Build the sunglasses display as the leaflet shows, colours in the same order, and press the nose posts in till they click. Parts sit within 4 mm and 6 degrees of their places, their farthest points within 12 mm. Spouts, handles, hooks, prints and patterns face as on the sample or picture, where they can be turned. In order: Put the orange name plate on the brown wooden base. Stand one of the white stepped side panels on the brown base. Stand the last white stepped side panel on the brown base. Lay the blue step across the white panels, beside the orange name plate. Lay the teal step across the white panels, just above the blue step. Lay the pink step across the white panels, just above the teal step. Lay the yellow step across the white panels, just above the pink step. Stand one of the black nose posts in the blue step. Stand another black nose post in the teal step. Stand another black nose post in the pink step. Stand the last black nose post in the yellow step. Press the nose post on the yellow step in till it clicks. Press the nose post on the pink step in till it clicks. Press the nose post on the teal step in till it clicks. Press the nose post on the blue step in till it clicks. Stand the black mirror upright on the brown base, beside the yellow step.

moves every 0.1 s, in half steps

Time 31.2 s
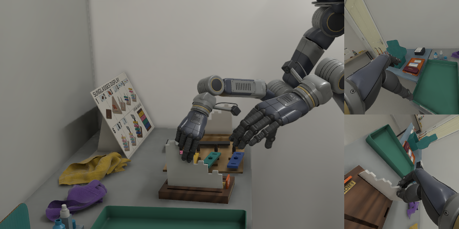C515 R506627593465593505478497403002t515537624i524554625m507554626r490543556l478542551e591596655 L541587503453587510574534558096t515512623i521394624m504394625r487393622l472396602e628607546

R502502501498498506500
R504502501501496504500m499491495
R504506501
R504510501499500502500
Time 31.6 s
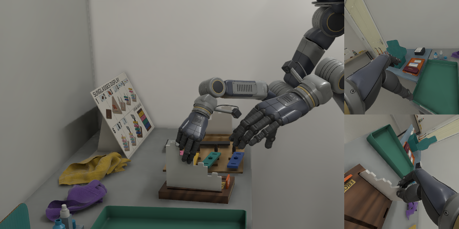C515 R506629593462592504479496402002t515537624i524554625m507554625r490543556l478542551e592597656 L541587503453587510574534558096t515512623i521394624m504394625r487393622l472396602e628607546

R504510499
R506508500
R504510501
R499516502499500497500
